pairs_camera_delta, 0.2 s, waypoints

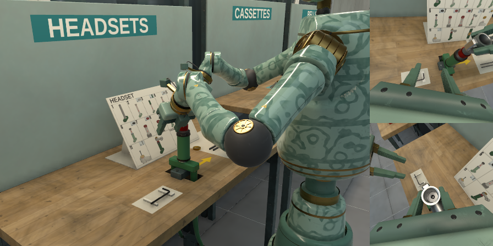R -9 -42 1134, -52 84 -13, -57 -24 79, 38. L -51 19 1012, -32 56 76, 86 -16 48, 51. Base. Camera 1349, -1 -95 -30

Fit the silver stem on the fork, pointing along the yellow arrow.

R: position x=+0 y=+14 z=+6 rotation rx=+0.0 ry=+0.4 rz=+0.1 grip=-10 | L: position x=+0 y=+0 z=+0 | base forward=+0 left=+0 turn_left=+0.0
